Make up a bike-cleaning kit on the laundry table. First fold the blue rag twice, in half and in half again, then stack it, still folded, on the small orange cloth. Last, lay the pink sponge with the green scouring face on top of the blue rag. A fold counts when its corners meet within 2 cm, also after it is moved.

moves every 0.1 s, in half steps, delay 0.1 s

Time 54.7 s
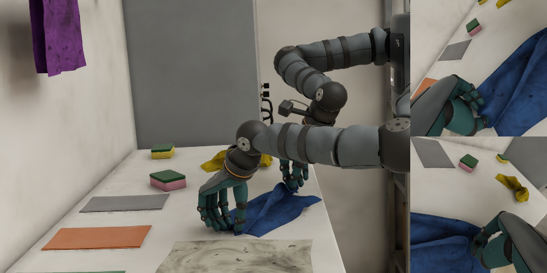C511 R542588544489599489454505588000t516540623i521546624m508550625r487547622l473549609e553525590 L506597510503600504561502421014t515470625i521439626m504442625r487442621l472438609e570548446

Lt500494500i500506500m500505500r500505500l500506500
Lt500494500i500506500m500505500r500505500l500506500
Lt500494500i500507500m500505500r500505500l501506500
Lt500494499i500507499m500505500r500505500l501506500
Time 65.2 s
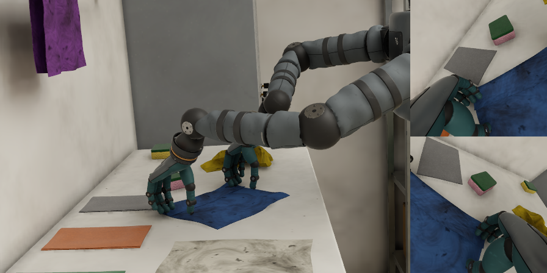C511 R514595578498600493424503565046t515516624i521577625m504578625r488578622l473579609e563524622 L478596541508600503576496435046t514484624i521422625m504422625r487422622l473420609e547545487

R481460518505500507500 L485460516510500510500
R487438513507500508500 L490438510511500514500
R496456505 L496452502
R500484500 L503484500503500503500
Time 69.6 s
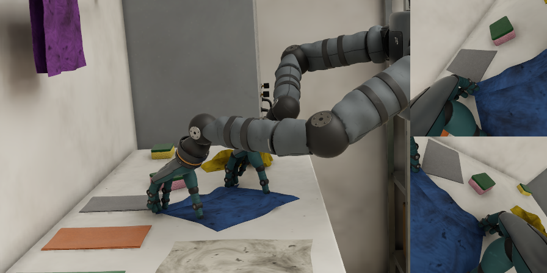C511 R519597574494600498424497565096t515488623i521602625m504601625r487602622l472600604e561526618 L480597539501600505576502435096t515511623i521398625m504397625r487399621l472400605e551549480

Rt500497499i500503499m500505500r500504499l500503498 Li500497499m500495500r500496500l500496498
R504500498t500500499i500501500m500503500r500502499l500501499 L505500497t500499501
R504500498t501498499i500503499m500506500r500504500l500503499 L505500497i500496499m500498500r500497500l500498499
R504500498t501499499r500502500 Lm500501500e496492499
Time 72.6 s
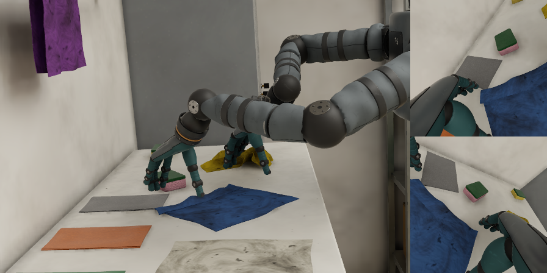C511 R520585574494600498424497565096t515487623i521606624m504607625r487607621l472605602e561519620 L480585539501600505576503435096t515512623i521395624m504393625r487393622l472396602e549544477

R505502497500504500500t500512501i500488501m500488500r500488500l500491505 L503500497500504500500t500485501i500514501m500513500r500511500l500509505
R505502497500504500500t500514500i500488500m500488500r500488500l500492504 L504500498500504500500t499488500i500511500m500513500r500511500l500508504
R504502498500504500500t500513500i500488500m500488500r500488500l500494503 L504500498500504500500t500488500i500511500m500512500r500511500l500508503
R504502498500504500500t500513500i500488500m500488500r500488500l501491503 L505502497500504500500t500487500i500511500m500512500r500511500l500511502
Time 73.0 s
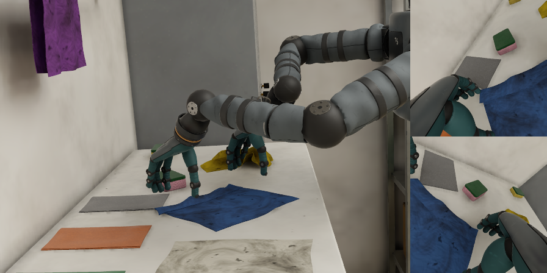C511 R520585573494600498426497568074t515503624i521591625m504592625r487592622l472595607e561520618 L481585538501600505574502433069t515495624i521412626m504409625r487407622l472406607e549544477

R503502497498504499500t500507500i500488500m500488500r500488500l501489502 L505502497t500494500i500509500m500512500r500511500l500510501
R503500497t500506500i500495500m500495500r500495500l500489501 L504502498500504500500t500496500m500505500r500506500
R504500498500502500500t500504500i500496500m500495500r500495500l500496500 L504500498t500498500m500505500r500505500l500505500
R505502497500504500500m500497500l500497499 L504500498500504500500t500490499i500506499m500501500r500504500
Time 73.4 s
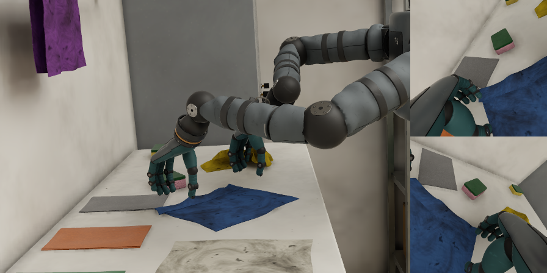C511 R520586572495600498428498569052t515513624i521579625m504580625r487580622l473582610e560520618 L481586537502600505572502431049t515486624i521422626m504420625r487418622l472417609e549544477

R504502498500504500500t500503500i500497500m500499500r500498500 L504502495500504500500t499500500i500501500m500502500r500502500
R504500498500504500500t501515498i500490499m500496499l500498500 L504502495500504500500t500494499i500504499m500502499r500502500
R504500498500504500500t500503500i500498500m500499500 L504500498500504500500t500503500i500497500m500501500
R503502497500504500500t500498500i500502500 L504500498500504500500i500498500
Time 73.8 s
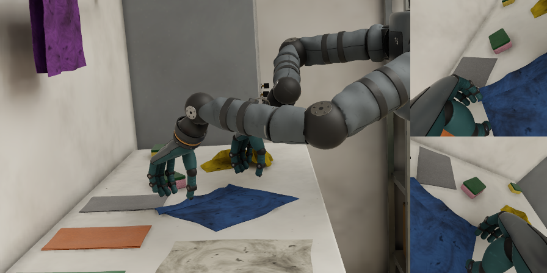C511 R521586572495600498430498572038t516522624i521573625m504577625r487578622l473580609e560521617 L481586537502600505570502428041t515481624i521425625m504423625r487421622l472420609e549544477

R503502497500504500500 L504500498500504500500
R504502498500504500500 L503502497500504500500
R504502498500504500500 L504502498500504500500
R504502498500504500500 L504500498500504500500
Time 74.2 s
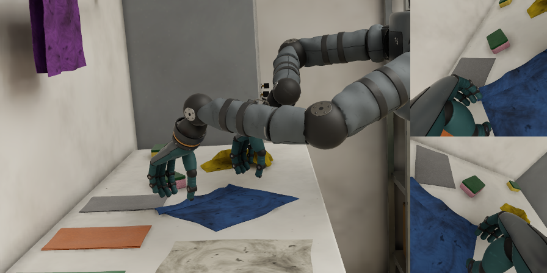C511 R521587571495600498432498574046t515516624i521577625m504577625r487578622l473580609e559522615 L481587536502600505568502426045t515483624i521423625m504423625r487422622l472420609e549544477

R505500497500504500500 L505500497
R505500497 L505500497500502500500
hold
L503500500500502500500
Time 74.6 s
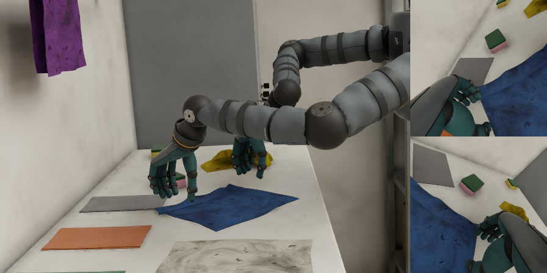C511 R521587571495600498434498575046t515516624i521577625m504577625r487578622l473580609e559522615 L481587536502600505566502425045t515483624i521423625m504423625r487422622l472420609e549544476

hold
L502498501500500500500
hold
L504498501
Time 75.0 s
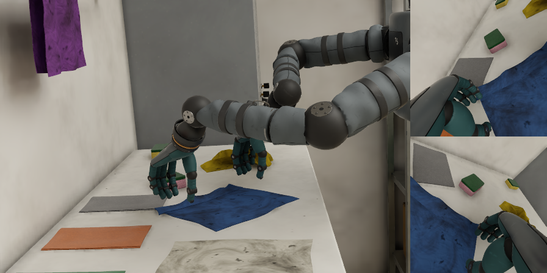C511 R521587571495600498434498575046t515516624i521577625m504577625r487578622l473580609e559522615 L481587536503600505566502425045t515483624i521423625m504423625r487422622l472420609e549544477

hold
R502504501 L506504499
R506524502497502500500 L512524504
R510546503 L516544508501500498500
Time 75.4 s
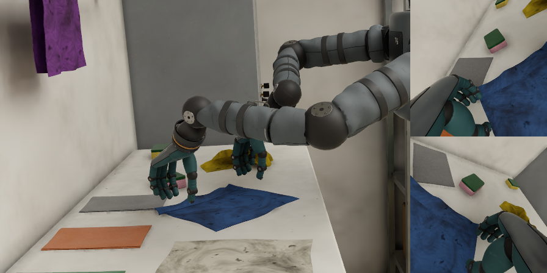C511 R522589571495600497434499575046t515516624i521577625m504577625r487578622l473580609e559524615 L482589536503600505566502425045t515483624i521423625m504423625r487422622l472420609e550545477

R507544503 L515544507
R504530501e499514494 L507530501
R503514500e498502496 L503514500
hold
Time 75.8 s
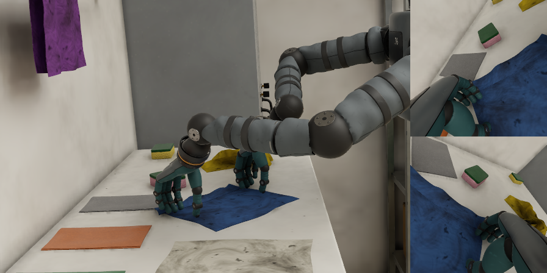C511 R522597571495600497435499576046t515516624i521577625m504577625r487578622l473580609e559527614 L483597537504600506566502425045t515483624i521423625m504423625r487422622l472420609e551548477

hold
R503500500
hold
R503504500 L504502501
R503506500 L504504501
R503510500 L504504501
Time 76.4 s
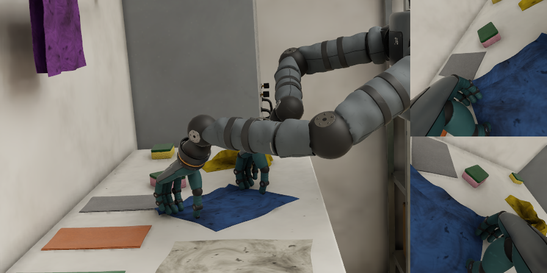C511 R522597571495600497435499576046t515516624i521577625m504577625r487578622l473580609e559527614 L484597537504600506566502425045t515483624i521423625m504423625r487422622l472420609e551549477

Rm500501501 L503506500
Rt500500501m500501501
Rt500500501 L503506500t500501501
hold
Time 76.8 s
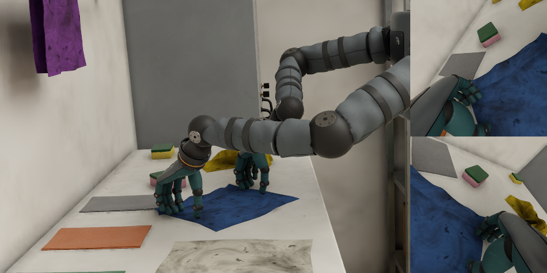C511 R522597571495600497435499576046t515516624i521577625m504577625r487578622l473580609e559528614 L484597537504600505566502425045t515483624i521423625m504423625r487422622l472420609e551549478

Rm500501501 Lt501501501
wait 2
Rt501505500i500495500m500496501r500495500l500496500 L504508498t500495500i500505500m500505500r500505500l500505500
R503508500
Ri500495500m500495500r500495500l500496500 Lr500506500l500505500
Rt500505500i500495500m500495500r500495500l500496500 Lt500495500i500505500m500505500r500506500l500505500
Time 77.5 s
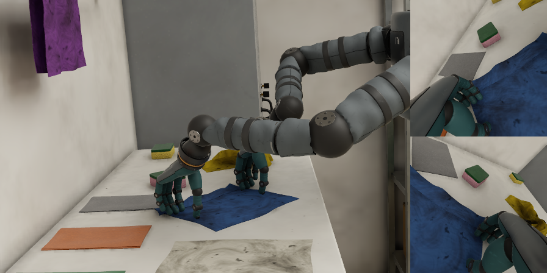C511 R522597571495600497435499576039t515519625i521573625m504573625r487574622l473576609e559528614 L484597537504600505566502425039t515482625i521427625m504427625r488426622l472425609e551549478

Rt500505500i500495500m500495500r500495500l500496500 L503506500t500495500r500506500l500505500
Ri500495500m500496500r500495500l500496500 L503506500500500500500t500495500i500504500m500505500r500506500l500505500
R503508503500500500500t500505500i500495500m500496501r500495500l500495500 Lt500494500i500505500m500505500r500506500l500505500
Rt500506500i500495500m500496501r500495500l500495500 Lt500494499m500505500r500506500l500505500
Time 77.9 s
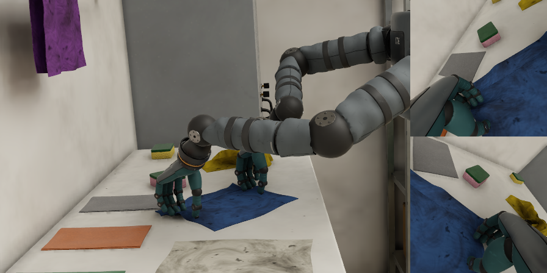C511 R522597570495600496435499576031t515522625i521567625m504568625r487568622l472572609e559528614 L484597537504600505566501425031t515478625i521432625m504432625r488433622l472430609e551548478

Ri500495500m500496501r500495500l500495500 Lt500494499i500505500m500505500r500506500l500505500
Rt500506500i500495500m500495500r500495500l500495500 Lt500494500i500505500m500505500r500506500l500505500
Rt500506500i500495500m500495500r500495500l500495500 L503506500i500505500m500504500r500506500l500505500
Rt500507500i500494500m500495501r500495500l500494500 Lt500496500i500505500m500504500r500506500l500505500
